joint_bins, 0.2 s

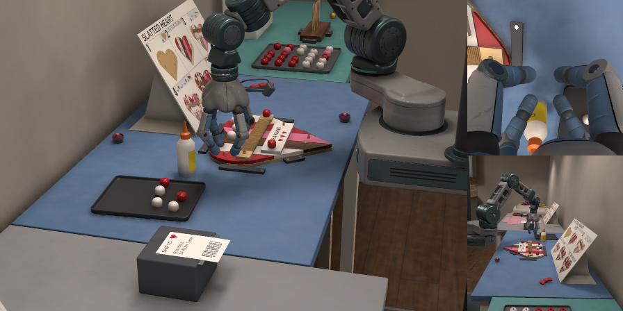R joints 48 -95 31 93 0 57 -4, 457 184 88, -1 0 -100, 63 78 -1, 40, tips 0 -30 157, 29 0 157, 0 30 157, -29 0 157. Torso joints 582. Base. Camera 2 1707 783, 25 -87 -41, -96 -27 -1

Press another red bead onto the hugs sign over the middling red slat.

96 153 149 96 128 139 135 64 128 128 128 128 128 128 128 128 128 128 128 128 128 128 128 128
